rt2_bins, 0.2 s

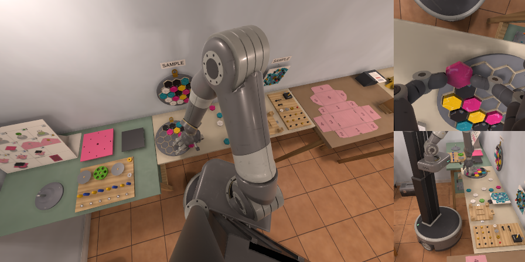R 273 310 54, -3 3 -100, -65 76 4, 36, tips 0 -31 158, 30 110 167, 0 28 160, -30 111 167. Base. Head 19 64. Camera -1 176 878, 41 14 -90, 32 -95 0

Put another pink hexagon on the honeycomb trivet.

0 118 151 124 129 129 113 220 128 128 128 128 128 128 128 128 128 128 128 128 128 128 128 128 128
